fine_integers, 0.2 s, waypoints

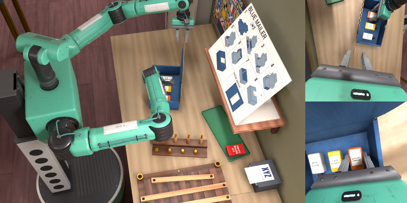R 585 52 887, 33 -10 -94, -32 -95 0, 43. L 728 256 1096, -8 -29 -95, -95 30 -1, 35. Base. Camera 291 -955 2373, 12 55 -82, 97 -23 -1
58533,5202,88683,30050,-4878,5309,4296,72792,25571,109631,17084,-23314,2792,3461,0,0,0

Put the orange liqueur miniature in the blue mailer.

58507,5193,88351,30081,-4776,5310,5524,72772,25552,109650,17088,-23319,2786,3461,-4,-2,2
